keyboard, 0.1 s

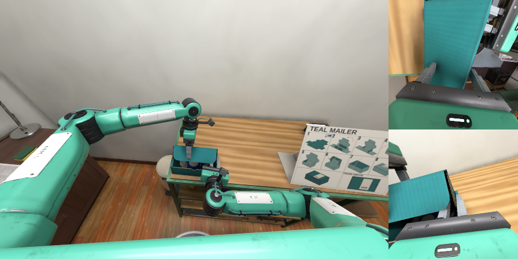R 100 544 342, 16 20 97, 98 6 -17, 16. L -20 509 372, -3 96 -29, -10 -29 -95, 85. Base. Camera 661, 0 71 71, 100 0 0

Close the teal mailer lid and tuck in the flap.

R> a1 r2 s13 L> x1
